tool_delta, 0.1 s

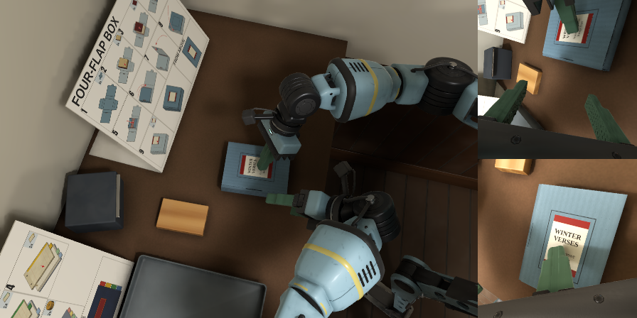R 80 889 350, -30 88 -38, -32 28 90, 0. L 120 834 235, -69 66 29, 67 74 -9, 80. Base. Camera 943, 2 93 38, 100 -3 0

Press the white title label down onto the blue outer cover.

R488497503500500500501 L501500500500500500500 B500500500
